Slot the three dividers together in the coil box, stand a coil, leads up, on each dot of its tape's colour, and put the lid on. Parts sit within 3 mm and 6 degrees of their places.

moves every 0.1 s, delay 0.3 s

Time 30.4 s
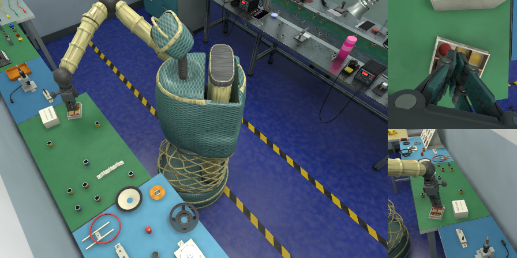C554 R330782491485599497479500598002e391680593

R502502500499500506500
R501503500
R501503500
R502501500
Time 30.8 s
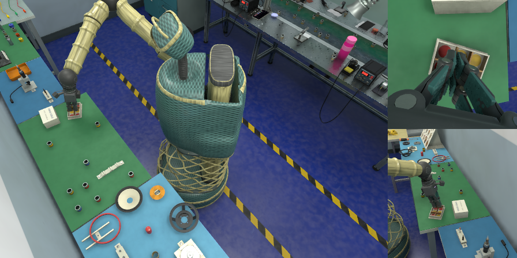C554 R331782491474597496479499598002e393678593

hold
hold
hold
R500501500501500498500
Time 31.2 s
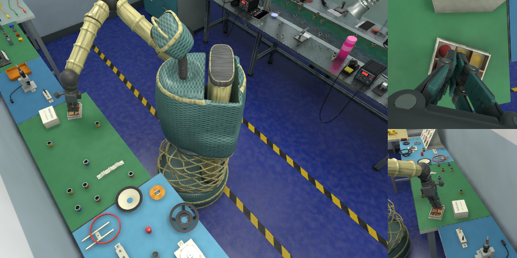C554 R331783491474596496479499598002e393678593

R500503500501500496500
R499505499501500494500
R498505499501500494500
R498505499501500495500
R499505500501500497500
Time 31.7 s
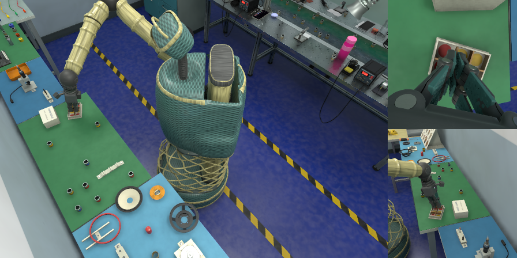C554 R331784491477597496479499598002e392678593

R499506500501500498500
R500506500
R500506499
R500506499
